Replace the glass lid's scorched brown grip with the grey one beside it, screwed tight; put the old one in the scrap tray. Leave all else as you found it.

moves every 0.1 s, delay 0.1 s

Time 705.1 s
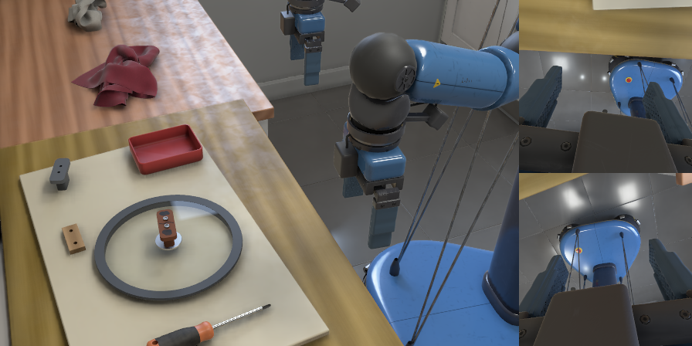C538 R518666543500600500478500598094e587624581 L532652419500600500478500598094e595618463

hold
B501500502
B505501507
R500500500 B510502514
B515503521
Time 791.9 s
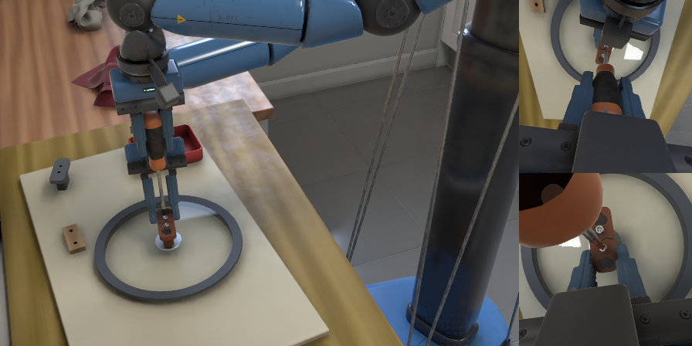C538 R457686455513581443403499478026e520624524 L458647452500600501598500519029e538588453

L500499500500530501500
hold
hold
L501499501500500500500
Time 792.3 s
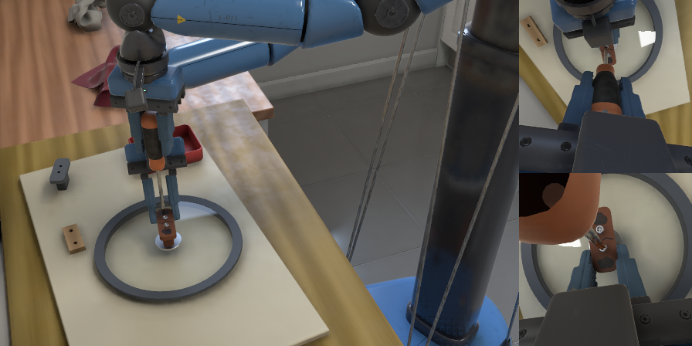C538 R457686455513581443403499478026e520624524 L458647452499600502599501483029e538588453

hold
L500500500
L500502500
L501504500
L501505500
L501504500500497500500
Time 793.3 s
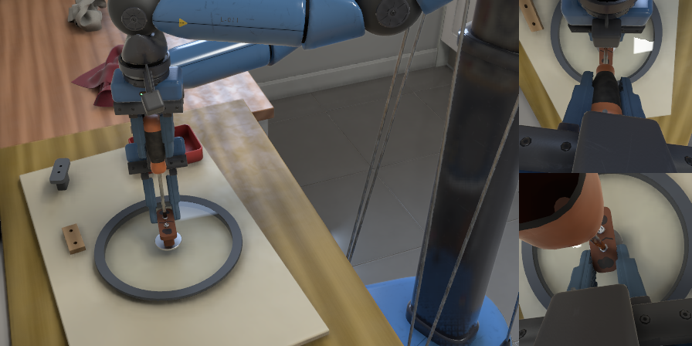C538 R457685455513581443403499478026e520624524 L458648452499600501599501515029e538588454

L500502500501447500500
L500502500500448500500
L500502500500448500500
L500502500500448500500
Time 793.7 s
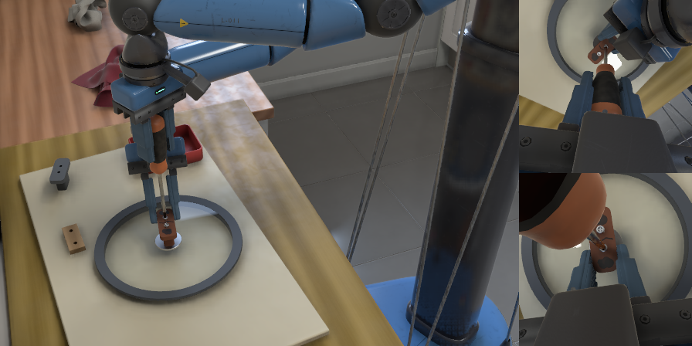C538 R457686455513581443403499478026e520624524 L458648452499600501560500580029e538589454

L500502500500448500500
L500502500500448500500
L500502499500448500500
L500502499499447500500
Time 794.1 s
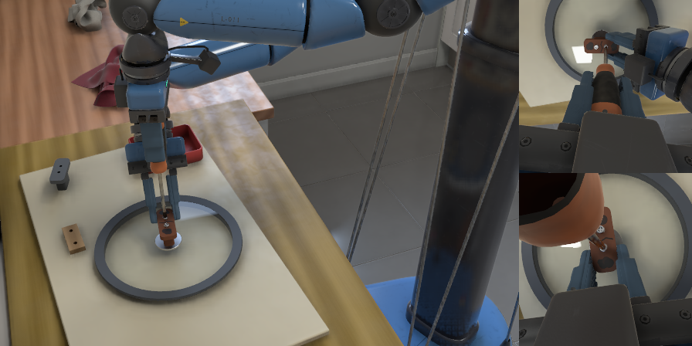C538 R457685455513581443403499478026e520624524 L458648453499600500486500599029e538588454

L500502499499447500500
L500502499499448500500
L500502499499448500500
L501502499499448500500
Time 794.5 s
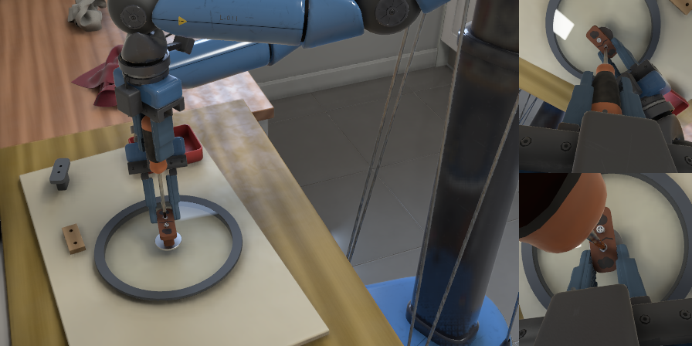C538 R457685455513581442403499478026e520624524 L458648453500600499420500560029e538588454

L501502499499447500500
L501502499499447500500
L501502499499448500500
L501502499499448499500
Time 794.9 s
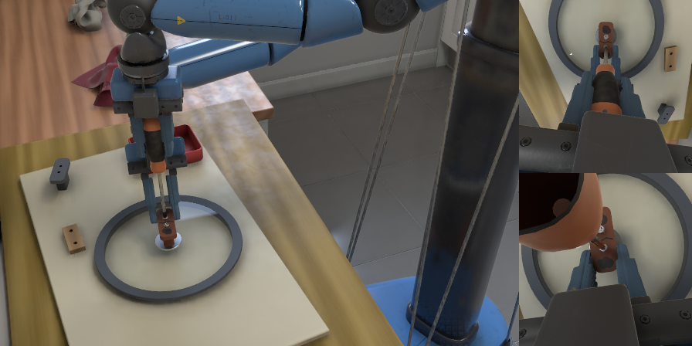C538 R457686455513581443403499478026e520624524 L458648453500600499401500485029e537587454

L501502499500448499500
L501502499500448499500
L501502500500448499500
L501502500499451499500
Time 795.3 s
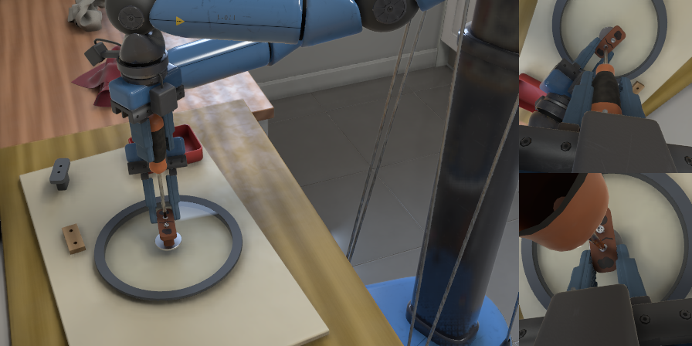C538 R457686455513581443403499478026e520624524 L458648452501600500440501420029e537587454

L502498500499469499500
L502494500500492500500
L501494500500520500500
L501497500500541499500
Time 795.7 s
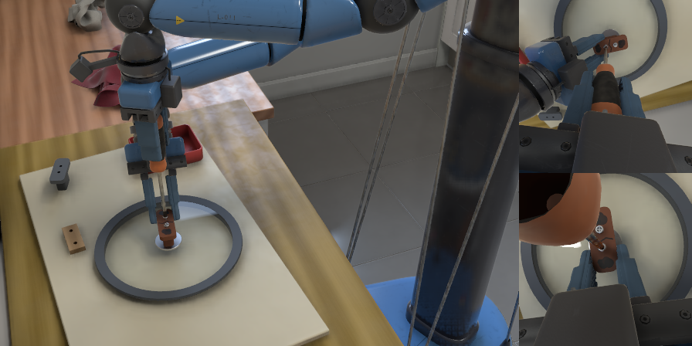C538 R457686455513581443403500478026e520624524 L458647452501600500481500402029e537588454

L500498500500550499500
L500499500500551500500
L500499500500551501500
L500500500500552500500
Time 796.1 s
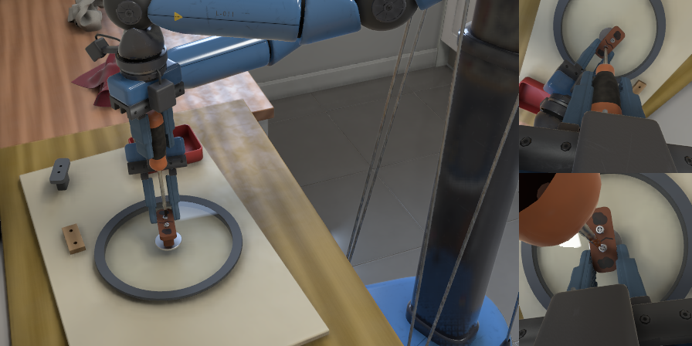C538 R457685455513581443403499478026e520624524 L458647452501600499423501437029e537587454

L500499500500552500500
L500499500500551500500
L500499500500551500500
L500499500500552500500
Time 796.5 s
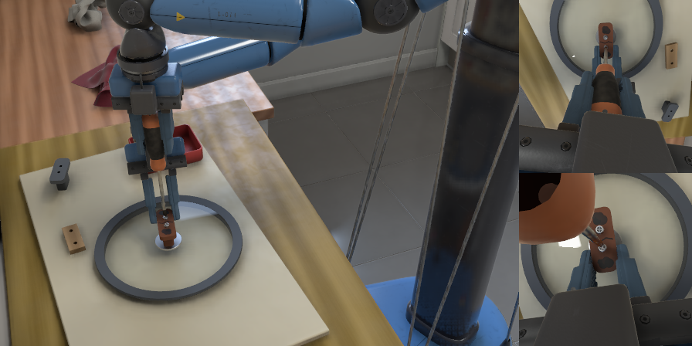C538 R457686455513581443403499478026e520624524 L458647452500600499401500510029e538588454

L500499500500552500500
L500500500500551500500
L500500500500551500500
L501499500500552500500
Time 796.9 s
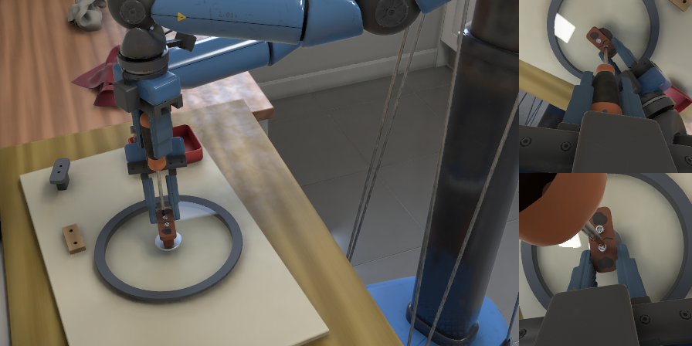C538 R457686455513581443403499478026e520624524 L457647452499600499437500577029e538588454

L501499500500552500500
L500499501500548500500
L500499501500530500500
hold
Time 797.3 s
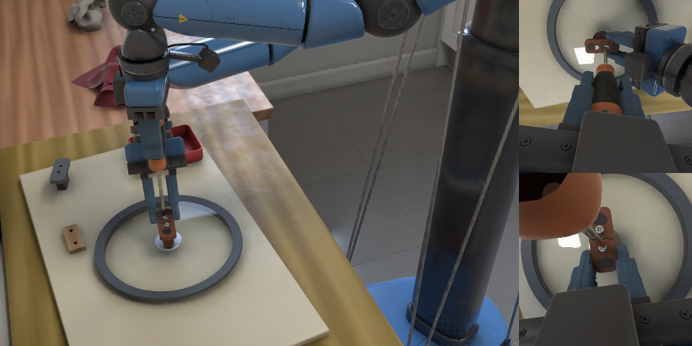C538 R457686455513581443403499478026e520624524 L457647452499600500508500600029e538589454

hold
L500499500500500500500
hold
hold
L501502500
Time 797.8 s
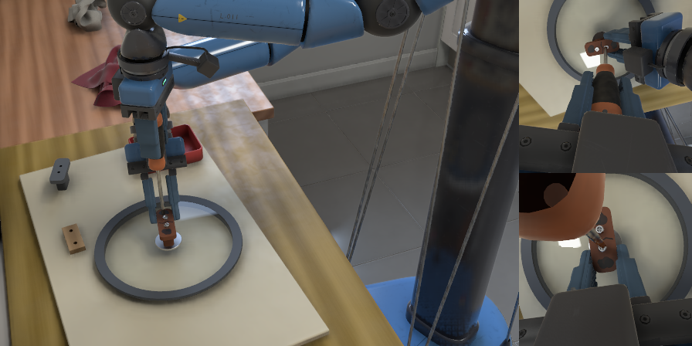C538 R457686455513581443403499478026e520624524 L457647452499600500517500598029e538588454

L501504501
L501504501
L500504501500497500500
L500503500500478500500
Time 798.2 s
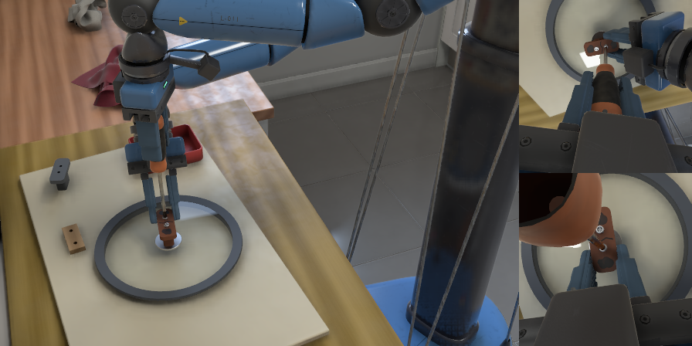C538 R457685455513581443403499478026e520624524 L458648453499600500517500599029e538588454

L500503500500458500500
L500503500500449500500
L500503500500448500500
L500503499500447500500
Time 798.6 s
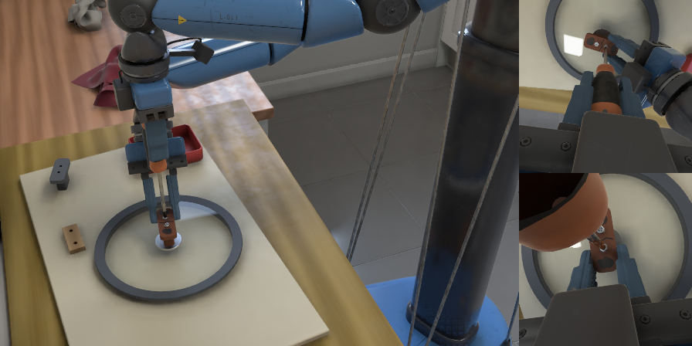C538 R457686455513581443403499478026e520624524 L458648453500600499457500590029e538588454

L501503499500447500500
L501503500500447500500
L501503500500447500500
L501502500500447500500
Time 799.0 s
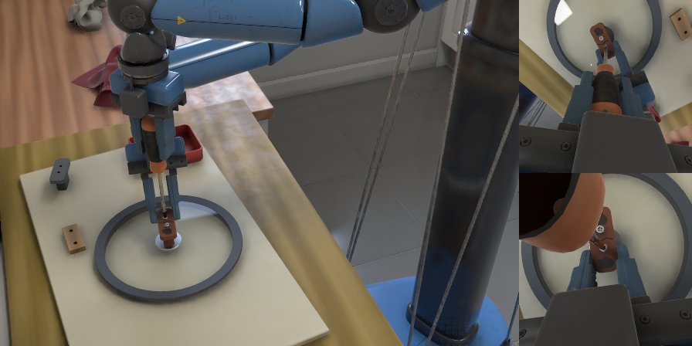C538 R457686455513581443403500478026e520624524 L458648453500600499406500533029e537587454

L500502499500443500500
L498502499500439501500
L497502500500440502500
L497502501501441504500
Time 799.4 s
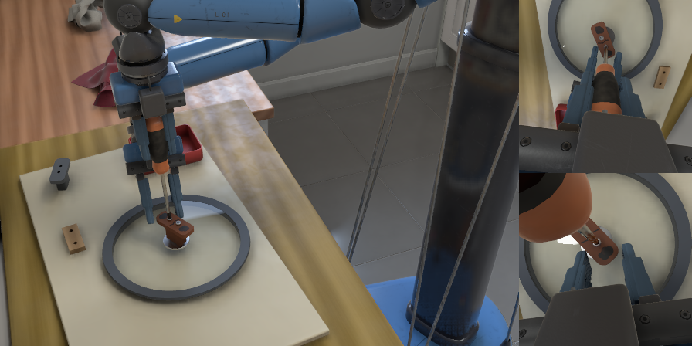C538 R457685455515581444404499473038e518624523 L458648452504600498409502458029e536586454

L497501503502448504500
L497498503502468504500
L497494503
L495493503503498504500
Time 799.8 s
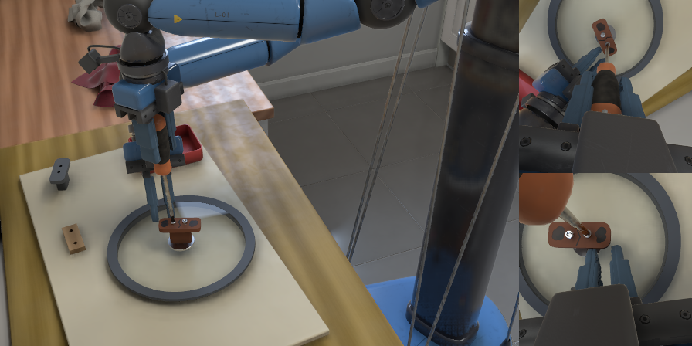C538 R456685455512581443403499477008e519624524 L459648452505600497449500414029e536586454

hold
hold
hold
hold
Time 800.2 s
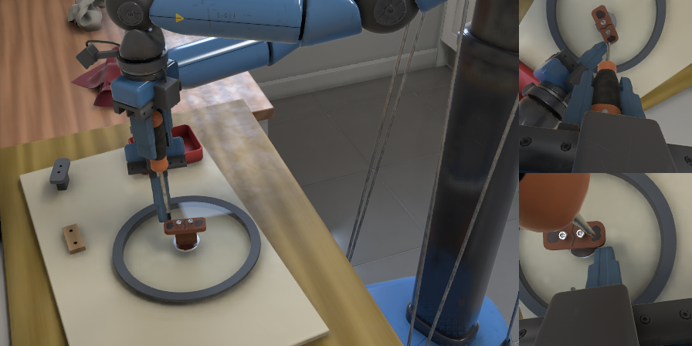C538 R457686455513581443403499478000e520624524 L458647452501600500449500414029e537587454

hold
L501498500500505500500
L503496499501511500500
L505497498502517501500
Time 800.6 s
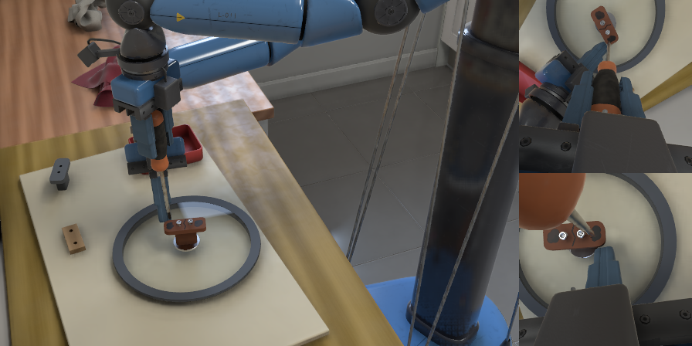C538 R457686455513581443403500478000e520624524 L458646452501600500445500417029e538588454

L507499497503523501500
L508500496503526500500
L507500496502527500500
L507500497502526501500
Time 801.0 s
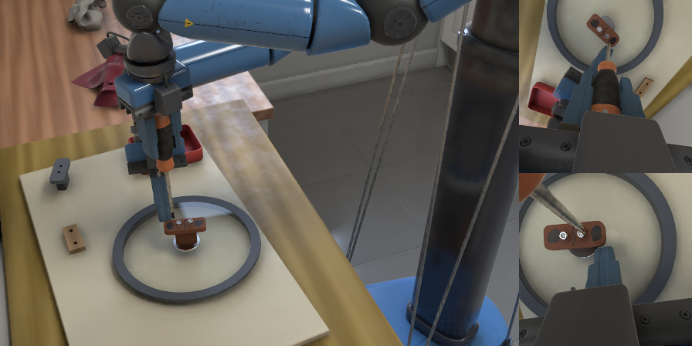C538 R457685455513581443403499478000e520624524 L461646451500600504419503441029e540591452

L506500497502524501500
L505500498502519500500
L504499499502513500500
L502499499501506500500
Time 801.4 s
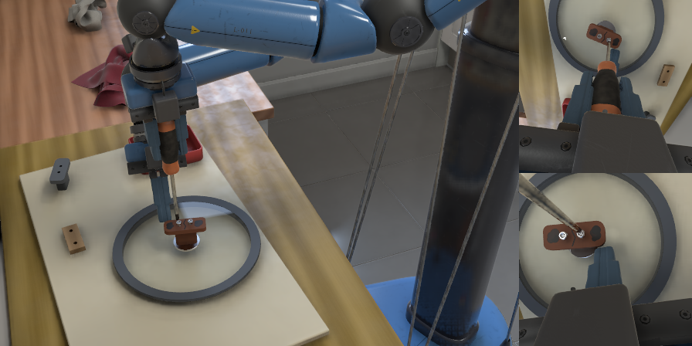C538 R457686455513581443403499478000e520624524 L463646450501600507405503470029e542593451

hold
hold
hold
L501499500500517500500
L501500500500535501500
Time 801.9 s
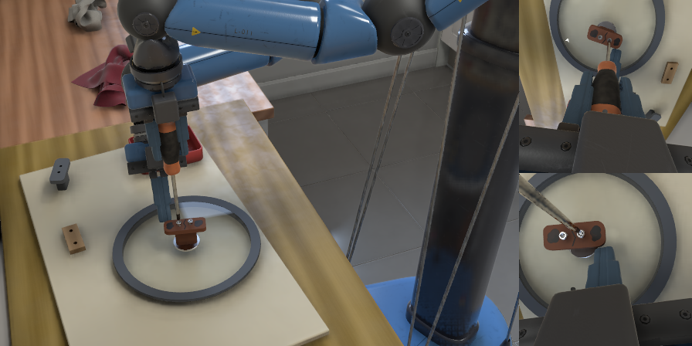C538 R457686455513581443403499478000e520624524 L463646450501600507404503473029e542594451

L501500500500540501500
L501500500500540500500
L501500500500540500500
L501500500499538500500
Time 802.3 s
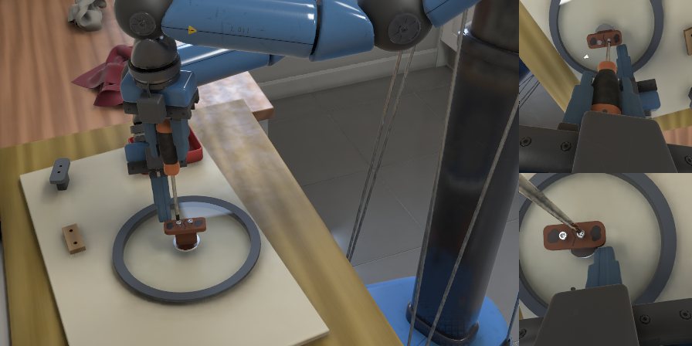C538 R457686455513581443403499478000e520624524 L464647450504600506404503529029e541592451

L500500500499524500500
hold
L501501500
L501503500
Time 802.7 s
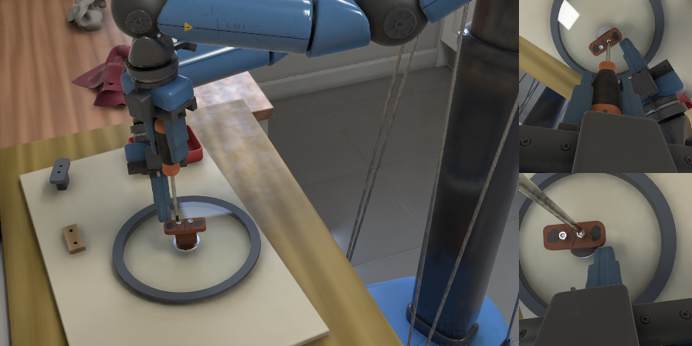C538 R457686455513581443403499478000e520624524 L464647450506600503421503561029e540591452

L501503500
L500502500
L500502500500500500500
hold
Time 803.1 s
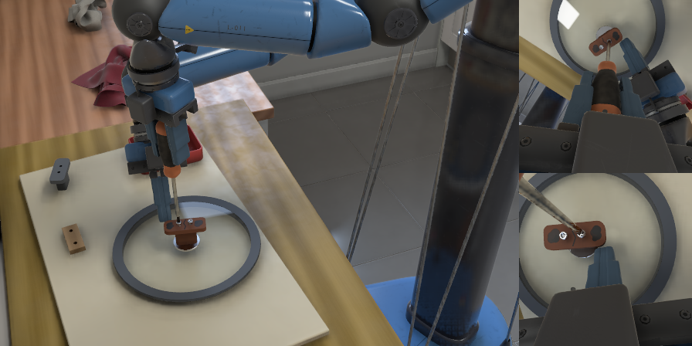C538 R457685455513581443403499478000e520624524 L464648450506600504421503561029e540591451

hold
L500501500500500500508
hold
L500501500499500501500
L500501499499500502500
